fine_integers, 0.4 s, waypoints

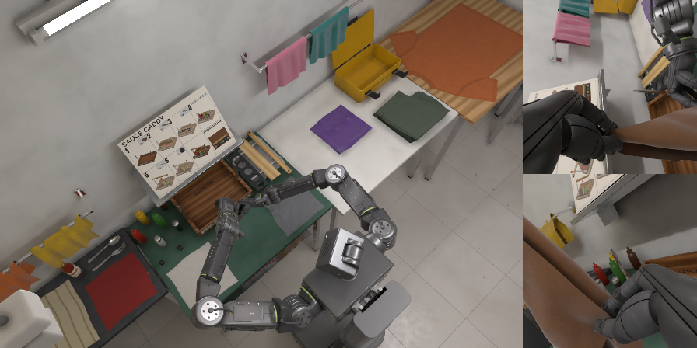R 580 124 224, -25 92 -31, 96 27 2, 0, tips 13 29 105, 18 40 105, 3 42 106, -10 43 102, -23 42 92. L 568 167 413, 58 24 -78, -50 86 -11, 0, tips 14 -38 104, 19 -44 106, 4 -38 105, -10 -38 103, -24 -40 92. Base. Camera -107 329 1821, 43 -23 -87, -63 -77 -10
58038,12430,22416,-11935,-15856,-8894,0,1276,2930,10493,1819,4028,10492,337,4243,10566,-1017,4294,10249,-2335,4241,9215,56842,16732,41256,-6869,23670,935,0,1372,-3825,10448,1900,-4447,10572,382,-3802,10521,-1022,-3849,10258,-2357,-3993,9200,0,0,0

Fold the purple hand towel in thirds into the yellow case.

58036,12432,22414,-11935,-15855,-8894,0,1371,3980,10242,1743,3471,10308,337,3743,10466,-1017,3794,10249,-2359,4015,9201,56832,16714,41264,-6861,23674,932,38,1511,-5616,9643,1702,-3390,10145,410,-3351,10282,-1022,-3845,10258,-2352,-3990,9200,-10,-12,-2
